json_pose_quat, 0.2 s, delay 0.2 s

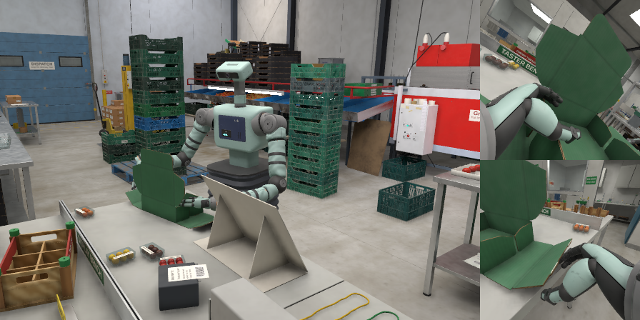R 475 -263 35, 0 65 -76, 100 3 3, 54, tips 13 6 104, 18 73 106, 3 73 105. L 514 99 75, 10 -99 -11, -99 -9 -11, 56, tips 16 -6 105, 18 -74 105, 5 -75 105. Base. Camera 1588 1293 655, -75 -62 -24, -64 77 1
{"right": {"position": [0.475, -0.263, 0.035], "rotation": [0.241, -0.651, -0.675, -0.252], "gripper": 0.054, "thumb": [0.013, 0.006, 0.104], "index": [0.018, 0.073, 0.106], "middle": [0.003, 0.073, 0.105]}, "left": {"position": [0.514, 0.099, 0.075], "rotation": [0.419, 0.526, -0.528, 0.518], "gripper": 0.056, "thumb": [0.016, -0.006, 0.105], "index": [0.018, -0.074, 0.105], "middle": [0.005, -0.075, 0.105]}, "base": [0.000, 0.000, 0.000]}

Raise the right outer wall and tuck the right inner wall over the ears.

{"right": {"position": [0.480, -0.253, 0.056], "rotation": [0.202, -0.546, -0.765, -0.276]}, "left": {"position": [0.514, 0.099, 0.071], "rotation": [0.424, 0.526, -0.524, 0.519], "gripper": 0.057, "thumb": [0.013, -0.005, 0.105], "middle": [0.003, -0.075, 0.105]}}
